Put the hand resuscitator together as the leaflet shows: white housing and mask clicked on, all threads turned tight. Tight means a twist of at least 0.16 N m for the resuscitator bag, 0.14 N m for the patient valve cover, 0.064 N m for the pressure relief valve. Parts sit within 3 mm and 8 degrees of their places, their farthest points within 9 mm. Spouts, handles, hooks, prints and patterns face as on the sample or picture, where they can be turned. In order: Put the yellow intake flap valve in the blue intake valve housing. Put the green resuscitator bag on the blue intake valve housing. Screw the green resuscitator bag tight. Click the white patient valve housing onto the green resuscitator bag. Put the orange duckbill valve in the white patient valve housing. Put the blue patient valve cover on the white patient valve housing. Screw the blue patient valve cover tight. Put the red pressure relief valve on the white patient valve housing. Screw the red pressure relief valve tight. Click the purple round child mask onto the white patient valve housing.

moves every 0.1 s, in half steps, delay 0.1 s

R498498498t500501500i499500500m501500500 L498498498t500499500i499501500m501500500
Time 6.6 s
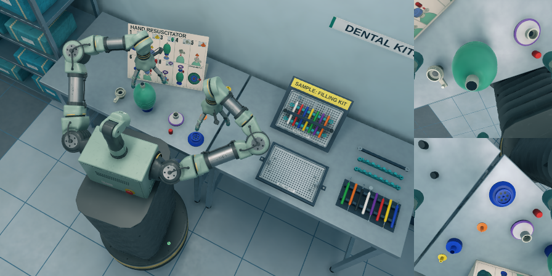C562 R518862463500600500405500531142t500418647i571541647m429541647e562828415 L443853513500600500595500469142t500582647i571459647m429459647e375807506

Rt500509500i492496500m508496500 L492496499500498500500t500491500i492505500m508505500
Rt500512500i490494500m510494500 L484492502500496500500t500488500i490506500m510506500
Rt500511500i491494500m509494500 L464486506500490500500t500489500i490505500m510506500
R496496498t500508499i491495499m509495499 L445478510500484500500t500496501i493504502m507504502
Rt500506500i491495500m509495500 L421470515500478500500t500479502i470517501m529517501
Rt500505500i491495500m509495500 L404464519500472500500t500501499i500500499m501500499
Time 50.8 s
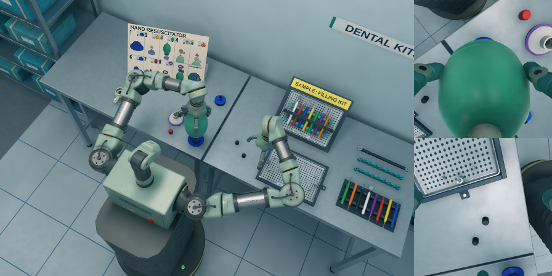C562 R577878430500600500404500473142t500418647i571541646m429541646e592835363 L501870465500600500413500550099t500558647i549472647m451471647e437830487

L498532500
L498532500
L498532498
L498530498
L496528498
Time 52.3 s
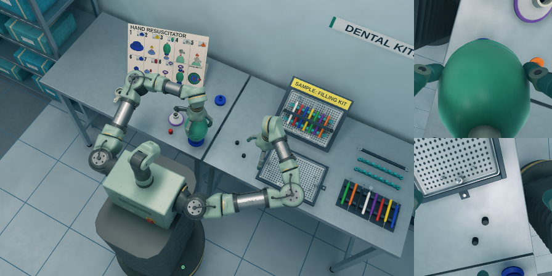C562 R577878430500600500404500473142t500418647i571541646m429541646e592835363 L502880465500600500467500595099t500558647i548471647m450472646e436833488

L496510502500654500500
L496510502498654500500i464522491m538522491
L496510502498654500500
L496510502500654500500
L496510500500654500500
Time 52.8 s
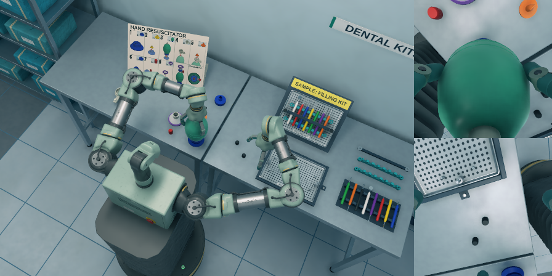C562 R577878430500600500404500473142t500418647i571541646m429541646e592835363 L501880466500600500562500578099t500558647i548471647m450471646e435828487

L496510500500654500500
L496510500500654500500
L496510500500656500500
L498510500500656500500e504496498
L498510500500656502500
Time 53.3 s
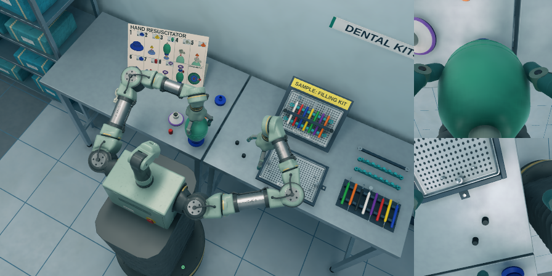C562 R577878430500600500404500473142t500418647i571541646m429541646e592835363 L501880466501600500599499490099t500558647i548471647m450472646e434823486

L498510500500654502500
L498510500500654502500
L498510500500650500500
L498510500500644500500
L496510500500618500500
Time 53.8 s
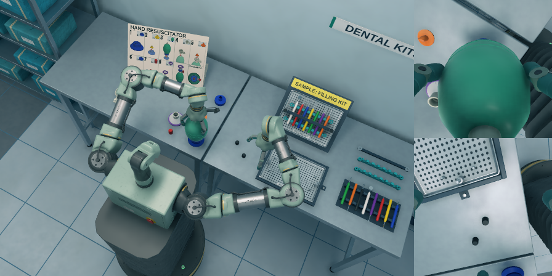C562 R577878430500600500404500473142t500418647i571541646m429541646e592835363 L502880466500600500545500411099t500558647i548471647m450472646e434821485

L496510498500590502500
L496510498500554502500
hold
hold
hold
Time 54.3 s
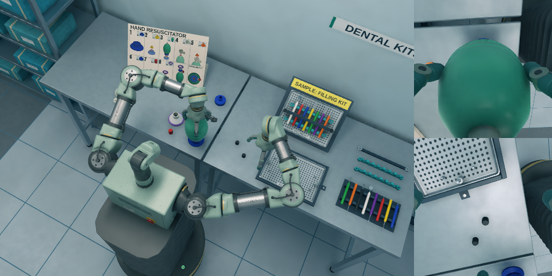C562 R577878430500600500404500473142t500418647i571541646m429541646e592835363 L502880466500600500499500400099t500558647i548471647m450472646e434819484

L496510498500502500500
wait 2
Lt500478498i472516495m530517495
Lt500493500i490506500m510506500
Lt500501500i501500500m499500500
Lt500502500i502499500m498499500
Lt500503500i502499500m498499500
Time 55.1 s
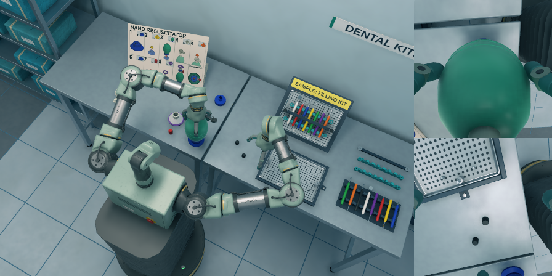C562 R577878430500600500404500473142t500418647i571541646m429541646e592835363 L502881466500600500497500400102t500560646i550471646m449471646e434819484

L496502500t500503500i503498500m497498500
Lt500505500i505497500m495497500
Lt500502500i504498500m497498500
Lm499499500
hold
hold
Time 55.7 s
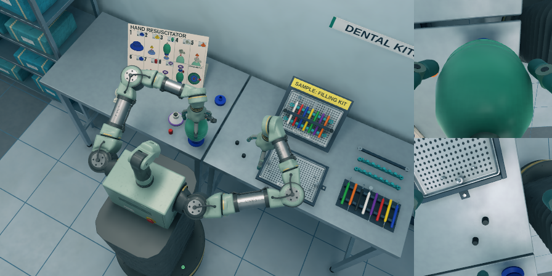C562 R577878430500600500404500473142t500418647i571541646m429541646e592835363 L502881466500600500497500400113t500564646i555468646m444468646e434820484

L498496498
L498492498
L498490498500494500500
L496488498500482500500
L496490498500454500500
L496492496500422500500
L496496498500388500500
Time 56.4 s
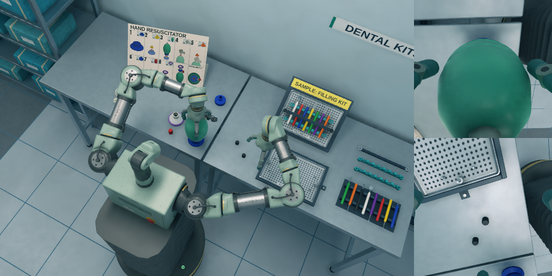C562 R577878430500600500404500473142t500418647i571541646m429541646e592835363 L502880466500600500505500400113t500564646i555468646m444468646e434819484

L496498498500366500500
L498498498500352500500e505522507
L498498498500344500500
L498498498500340500500
L498498498502340500500
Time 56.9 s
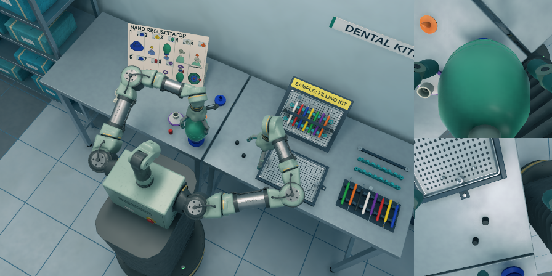C562 R577878430500600500404500473142t500418647i571541646m429541646e592835363 L501880466500600499577500437113t500564646i555468646m444468646e434821485

L496498498500340500500
L496498498500340500500
L496498498500340500500e507526507
L498498498500340502500
L498498498500340502500
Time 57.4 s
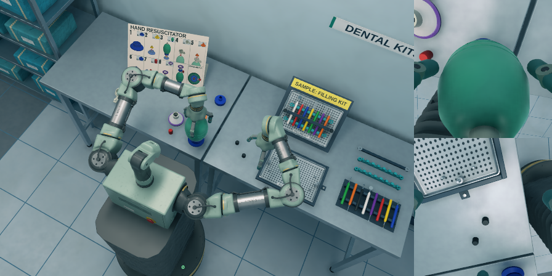C562 R577878430500600500404500473142t500418647i571541646m429541646e592835363 L501880466500600500593500536113t500564646i555468646m444468646e434825486

L498496498500340500500
L498498498500340500500
L496498498500340500500e511532507
L496498498500340500500
L496498498500342500500
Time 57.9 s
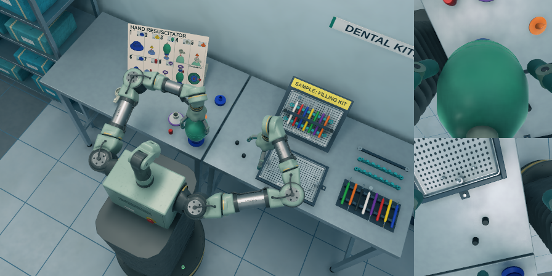C562 R577878430500600500404500473142t500418647i571541646m429541646e592835363 L502880466500600500515500599113t500564646i555468646m444468646e435829487

L498498498500346500500
L498498498500356502500t500494500i496503500m504502500
L498498498500382500500m505503500
L498498498500414500500i495503500m505503500
L498498498500448500500i495503500m505503500
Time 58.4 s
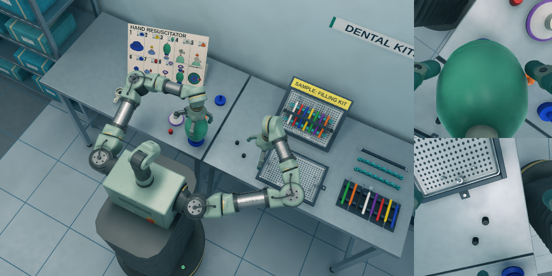C562 R577878430500600500404500473142t500418647i571541646m429541646e592835363 L501880466500600500426500568106t500560646i553470646m447469646e436835488

Li499500500m501501500
Lt500498501i493503501m507504501
L496500498500500500500t500486500i478512499m522512499
L496504498500512500500t500475498i465520494m535520494
L496508500500530500500t500471496i461522491m539522491
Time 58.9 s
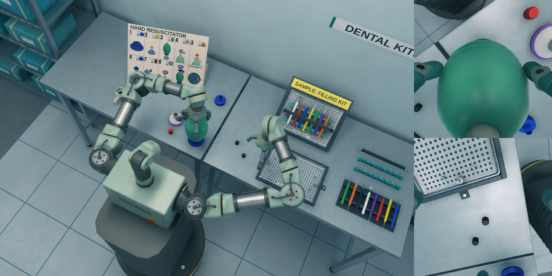C562 R577878430500600500404500473142t500418647i571541646m429541646e592835363 L502880466500600500413500549101t500558647i551471647m449471647e437836489

L496510500500562500500i462521491e502502500
L496512500500596500500
L496512500500624500500
L496510500500642500500m539520491
L496510500500650500500
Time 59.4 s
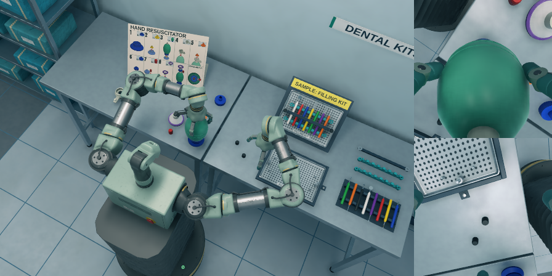C562 R577878430500600500404500473142t500418647i571541646m429541646e592835363 L501880466500600500440500580099t500557647i550472646m449472646e436834488

L496510500500654500500
L496510500500656500500
L496510500500656500500
L496510498498656500500
L496510498498656500500e500488496
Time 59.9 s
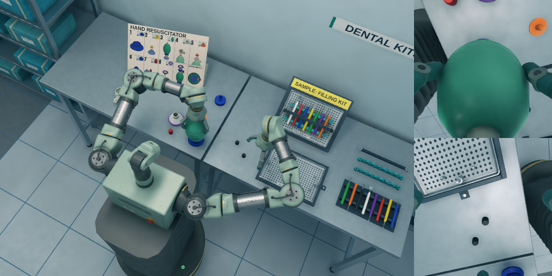C562 R577878430500600500404500473142t500418647i571541646m429541646e592835363 L501880466500600500534500594099t500557646i550472646m450472646e435828487

L496510498498656500500e500492498
L496510498500656500500
L496510498500656500500
L496510498500656500500
L496510498498658500500
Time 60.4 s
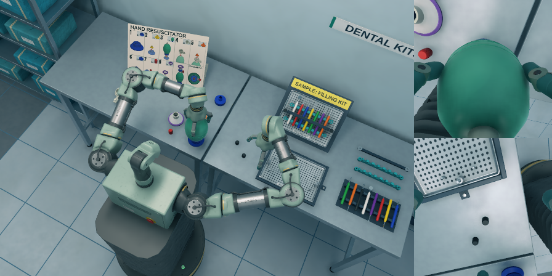C562 R577878430500600500404500473142t500418647i571541646m429541646e592835363 L502880466500600500598500521099t500557646i550472646m450472646e434824486

L496510498498658500500
L496510498498656502500
L496510498500656500500
L496510498500652500500
L496510498500644500500
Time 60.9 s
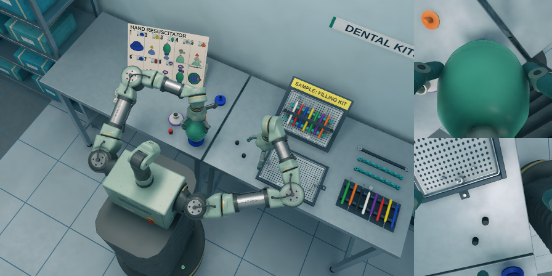C562 R577878430500600500404500473142t500418647i571541646m429541646e592835363 L502881466500600500570500428099t500557646i550472646m450472646e434821485

L496510498500620502500
L496510498500590502500
L496510500500556502500
hold
hold
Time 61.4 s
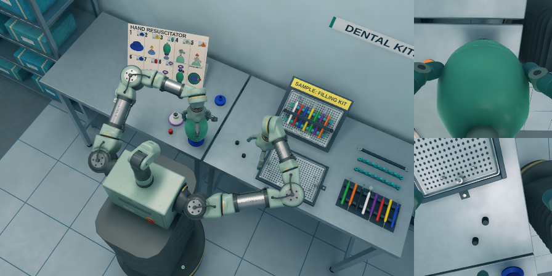C562 R577878430500600500404500473142t500418647i571541646m429541646e592835363 L502881466500600500503500400099t500557646i550472646m450472646e434818484

hold
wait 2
Lt500486500i480511499m521510499
Lt500499500i500500501m500500501
L496508498t500501500i501499500m499499500
Lt500502500i502499500m498499500
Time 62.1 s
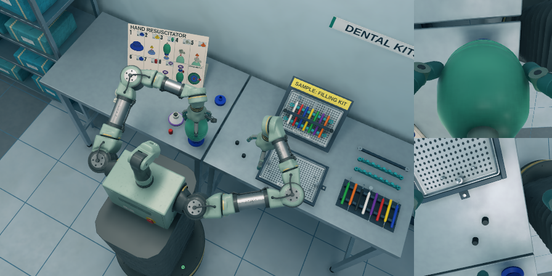C562 R577878430500600500404500473142t500418647i571541646m429541646e592835363 L502881466500600500498500400100t500558647i551472647m449471647e434818484

Lt500503500i502499500m497499500
Lt500506500i504497500m496497500
L496498498
Lt500503500i502498500m499498500
Lt500499500i500499500
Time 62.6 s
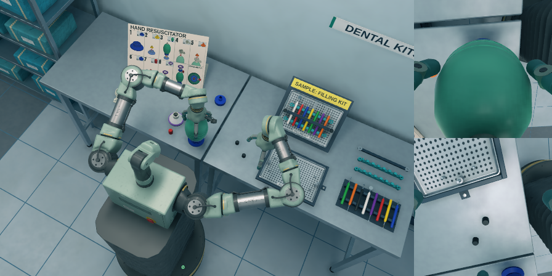C562 R577878430500600500404500473142t500418647i571541646m429541646e592835363 L502882466499600500497500400112t500565646i556469647m444469647e434819484

Lt500499500
L496496500
L496494498
L496490498500496500500
L498490498500490500500
L498490498500470500500
L498492498500440500500e502512504
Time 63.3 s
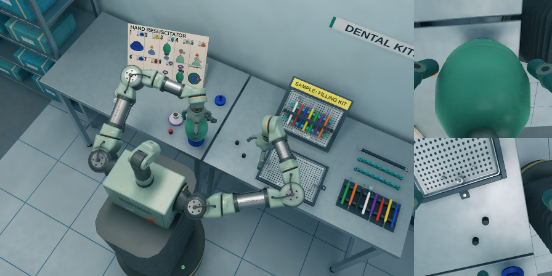C562 R577878430500600500404500473142t500418647i571541646m429541646e592835363 L501881466499600500499500400113t500564646i556468647m444468647e434818484

L498494498500404500500
L498496498500376498500
L496498500500356500500
L496498500500348500500
L496498498500342500500
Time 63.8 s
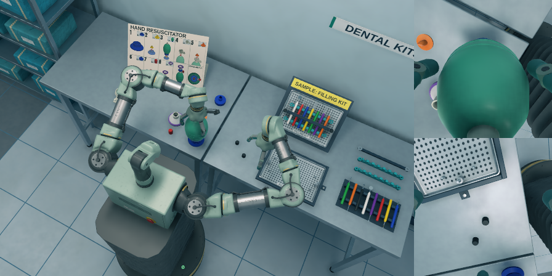C562 R577878430500600500404500473142t500418647i571541646m429541646e592835363 L502880466500600500555500416113t500564646i556468647m444468647e434820484

L498498498502340500500
L498498498502340500500
L498498498500340500500
L496498498500340500500e505524507
L496498498500340500500
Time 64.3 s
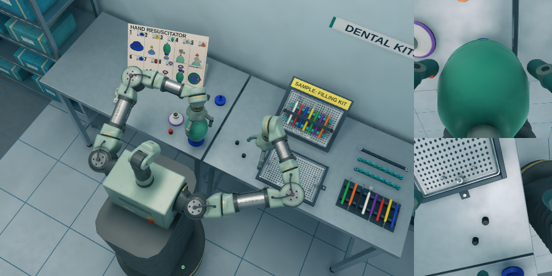C562 R577878430500600500404500473142t500418647i571541646m429541646e592835363 L502881466500600500600500505113t500564646i556468647m444468647e434823485

L496498498500340500500
L498498498500340500500
L498496498500340500500e509530507
L498498498500340500500
L498498498500340500500
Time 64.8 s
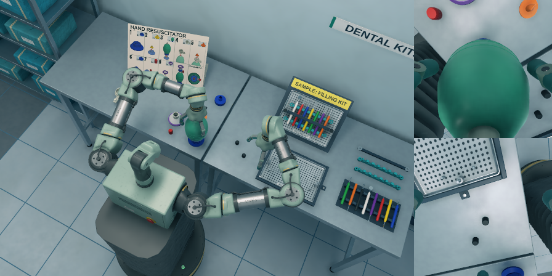C562 R577878430500600500404500473142t500418647i571541646m429541646e592835363 L501880466500600500545500589113t500564646i556468647m444468647e434827487

L498498498500340502500
L496498498500344502500
L498498498500348500500
L496498498500368500500t500495500i496502500m504503500e509532505
L498498498500398500500
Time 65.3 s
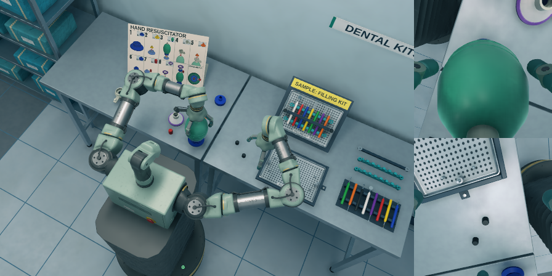C562 R577878430500600500404500473142t500418647i571541646m429541646e592835363 L501880466500600500446500584113t500564646i556468647m444468647e436833488

L496498500500432500500i496502500m504503500
Lt500498500i496503500m504502500
Li496503500m501500500
L496500498500494500500t500503500i500501500
L498502498500506500500t500489501i484509500m517510500
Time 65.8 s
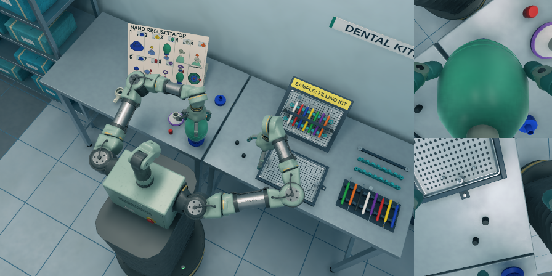C562 R577878430500600500404500473142t500418647i571541646m429541646e592835363 L501881466500600500414500550103t500560646i551471647m448470646e436836489

L498508498500520500500t500475498i467519494m534520494
L498508498500550500500t500464494i455526486m546527486
L496510498500586500500
L496510500500618500500i456524487
L496510500500640500500i457524487
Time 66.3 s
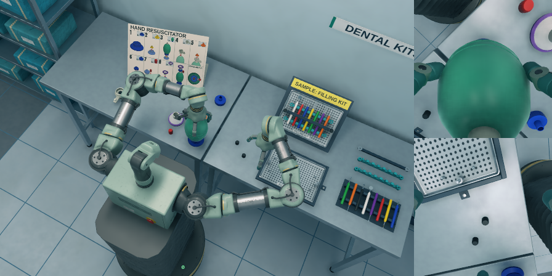C562 R577878430500600500404500473142t500418647i571541646m429541646e592835363 L501881466500600500424500565099t500558647i549473646m450471646e436835488

L498510500500652500500
L498508500500658500500
L498510500500660500500
L498510500498662500500e498484496
L498510500498662500500e500486496
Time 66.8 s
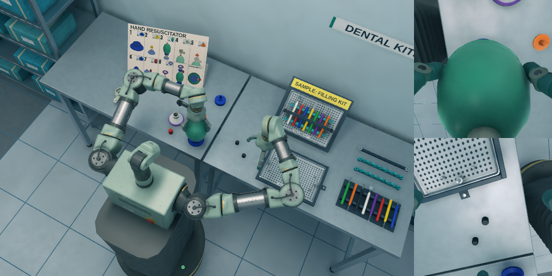C562 R577878430500600500404500473142t500418647i571541646m429541646e592835363 L501881466500600500509500600098t500558646i549472646m450471646e435829487

L498508500498660500500e500488496
L498508498500660500500e500488496
L498510498500660500500
L498510498500660500500
L498510498498658500500
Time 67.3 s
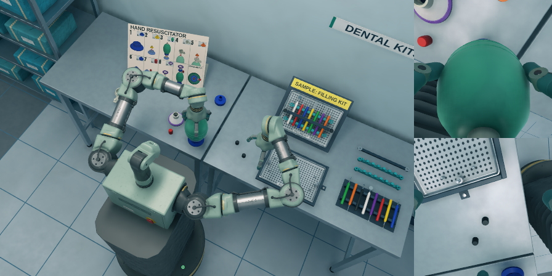C562 R577878430500600500404500473142t500418647i571541646m429541646e592835363 L501881466500600500591500542098t500558646i549472646m450471646e434825486

L498512498498654500500
L498516498498648500500
L498520498500640500500
L498524498500636500500
L498526498500628500500
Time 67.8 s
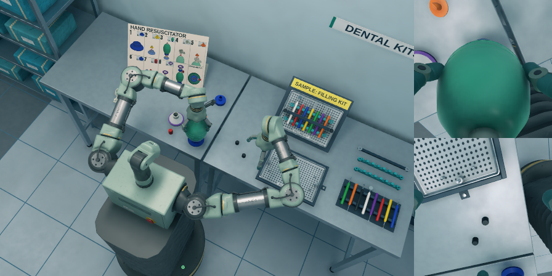C562 R577878430500600500404500473142t500418647i571541646m429541646e592835363 L501881466500600500585500447098t500557646i549472646m450471646e434822485

L498528498500620502500
L496528498500606502500
L496528498498594502500
L496528498498584502500
L496528498498578502500
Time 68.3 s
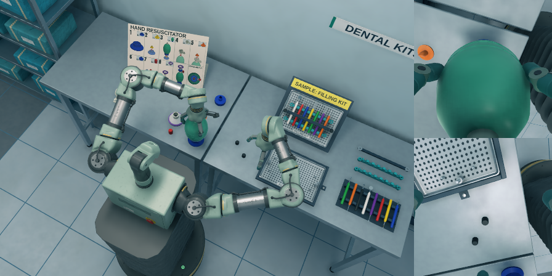C562 R577878430500600500404500473142t500418647i571541646m429541646e592835363 L502882466500600501526501403099t500557646i548471646m450471646e434819484

L496528498500574502500
L496528498500572502500
L494528499500564500500
L494528499500550500500
L494528501500536500500
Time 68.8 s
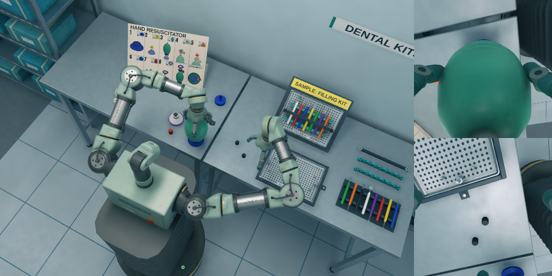C562 R577878430500600500404500473142t500418647i571541646m429541646e592835363 L502882466500600500480500402099t500558646i547471646m448473646e434818483

hold
hold
hold
hold
hold
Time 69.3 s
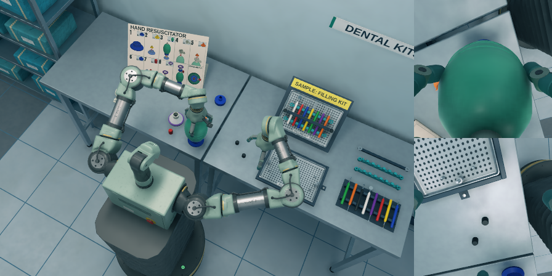C562 R577878430500600500404500473142t500418647i571541646m429541646e592835363 L502882466500600500467500406099t500559646i546471646m448473646e434818483

L494520503500500502500
L494514503500496502500
L494506501500494502500
Rt500505500i496497500m504498500 L494500501500492500500t500473498i468519494m536519494
Rt500512500i489494500m511494500 Lt500491500i488506500m512507500
Rt500512500i489494500m511494500 L496500500t500501500i499499500m498501500
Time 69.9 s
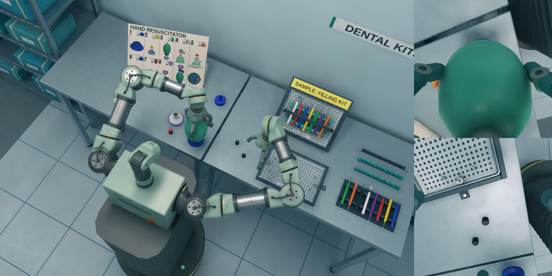C562 R577878430500600500404500473142t500421647i568539647m432539647e592835363 L502881466500600500470500405099t500559646i548472646m449472646e434818483

Rt500510500i490494500m510494500 L496500500500498500500t500502500i500498500m497500500
Rt500506500i490494500m510494500 L496500498t500502500i501497500m496499500
Rt500505500i489494500m510494500 Lt500503500i502497500m496498500
Rt500505500i489494500m510494500 Lt500507500i509495500m494495500
Rt500507500i489494500m510494500 Lt500505500m497496500
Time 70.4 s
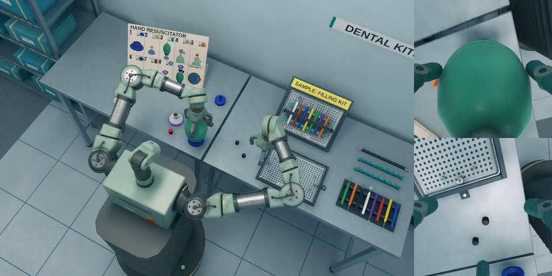C562 R577878430500600500404500473106t500435647i551529647m448530647e592835363 L501882466500600500471500404108t500563646i551469646m444471646e433818483

Rt500508500i489494500m510494500 Lt500502500i505498500m499497500
Rt500509500i490494500m510494500 Li501500500m501499500
Rt500509500i490494500m510494500
Rt500509500i490494500m510494500
Rt500509500i490494500m511494500 Li500501500
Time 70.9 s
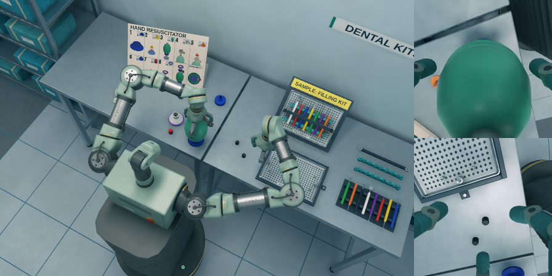C562 R577878430500600500404500473075t500448647i536521647m463521647e592835363 L501882466500600500471500404117t500567646i557466646m442467646e434818483

Rt500511500i490494500m511494500
Rt500512500i491495500m510494500
Rt500512500i496497500m505497500
Rt500513500i497498500m504498500
Rt500503499i496498499m504498499
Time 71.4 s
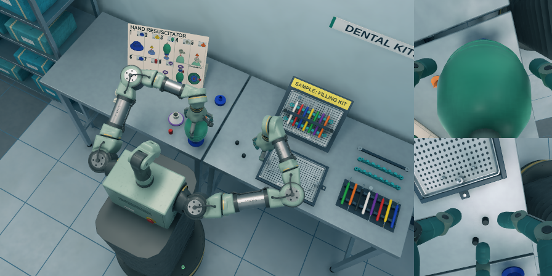C562 R577878430500600500404500473045t500465647i524514647m476514647e592835363 L501882466500600500471500404117t500567646i558467646m442467646e434818483

Rt500509497i487493495m513493495
Rt500503499i498499499m502499499
Rt500511497i491495496m509495496
Rt500500501i506503502m494503502
Rt500502500i499499500m501499500
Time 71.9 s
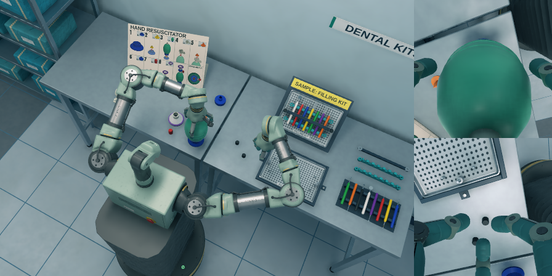C562 R577878430500600500404500473024t500476645i516509644m484509644e592835363 L502882466500600500471500404117t500567646i558467646m442467646e434818483

Rt500498502i507504503m493504503
Rt500499501 L496496498
L496490498
L496478498
L498458500
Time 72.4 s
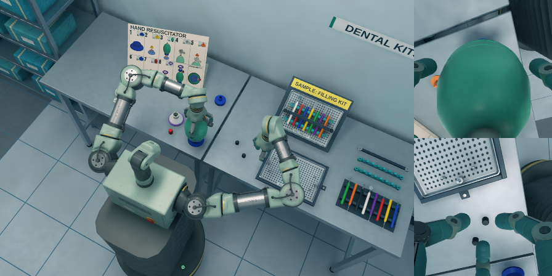C562 R577878430500600500404500473035t500474646i522513646m478513646e592835363 L501881466500600500471500404117t500567646i558467646m442467646e433818483

L498436500
L496416500
L492404501500498500500
L477412509500492500500
L460430523500482500500t500495500i495503500m505502500
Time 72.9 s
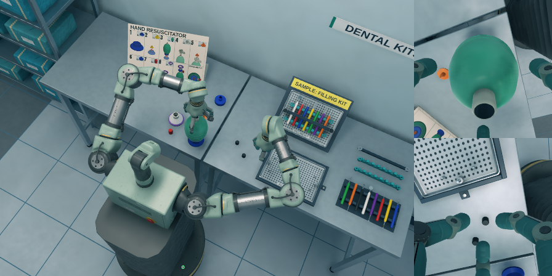C562 R577878430500600500404500473035t500474646i522513646m478513647e592835363 L501868466500600500472500404117t500567646i558467646m442467646e432811480

L430462540500470500500t500488500i488507500m511506500
L406492557500460500500m511506500
L385518570500452500500t500492500i489507500m511506500
L376532575500446500500t500495500i489506500m511506500e380536540
L370540577500444500500t500496500i489506500m511506500
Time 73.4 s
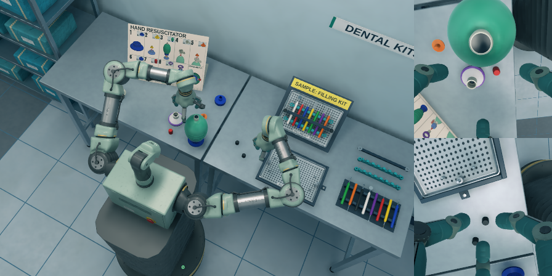C562 R577878430500600500404500473035t500474646i522513646m478513647e592835363 L487864475500600500494500400089t500555646i545475646m455474646e419807481

L370542577500442500500t500494500i495502500m504503500
L368542580500442500500t500493500i496502500m504503500
L368542580500442502500t500499500i499501500m501501500
L366542580500444502500t500492500i488507498m513507498
L366544578500444502500t500497500i499501500m502501500
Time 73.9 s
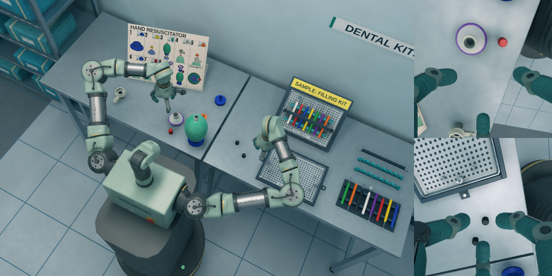C562 R577878430500600500404500473035t500474646i522513646m478513647e592835363 L462872491500600500531500405072t500548646i536479646m463479646e394815486

L368542580500444500500t500495501
L368542578500444500500t500497500
L368544580500448500500
L368546578500456502500
L370550577502466502500
